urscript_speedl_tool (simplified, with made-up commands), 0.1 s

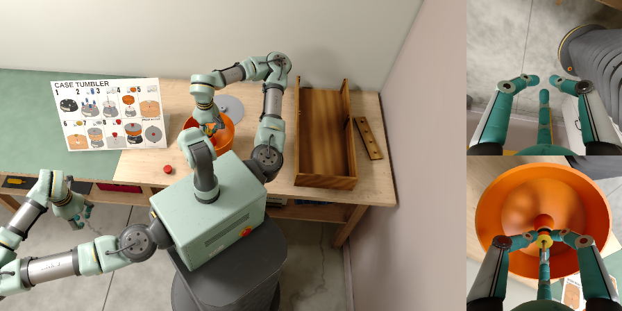R -112 1056 820, 0 100 0, -99 0 -16, 23, tips 0 -19 146, 17 9 146, -17 10 146. L -529 1097 486, 0 100 0, 77 1 64, 20, tips 0 18 147, 15 -9 147, -15 -9 146. Base. Camera 1238, -1 83 56, 100 2 0

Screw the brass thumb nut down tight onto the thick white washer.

right: speedl(in_tool([0.000, 0.000, 0.000, 0.00, 0.00, -0.23]), a=5)
right: rq_move(239)
right: set_thumb([0.000, -0.070, 0.030])
right: set_index([0.070, 0.045, 0.035])
right: set_middle([-0.065, 0.050, 0.035])
left: speedl(in_tool([0.000, 0.000, 0.000, 0.00, 0.00, 0.00]), a=5)
left: rq_move(220)
left: set_thumb([0.000, 0.000, 0.000])
left: set_index([0.000, 0.000, 0.000])
left: set_middle([0.000, 0.000, 0.000])
set_base([0.000, 0.000, 0.00])
